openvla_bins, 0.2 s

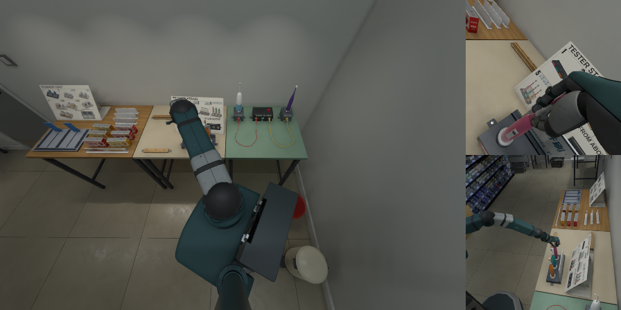R -373 -209 1124, -9 57 82, -33 -79 51, 4, tips 15 36 124, 24 54 125, 6 54 125. Base. Head -64 57. Camera 1055, 0 -54 -84

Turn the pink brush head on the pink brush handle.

128 128 129 128 128 128 0 128 128 128 128 128 128 128 128 128 128 128 128 128 128
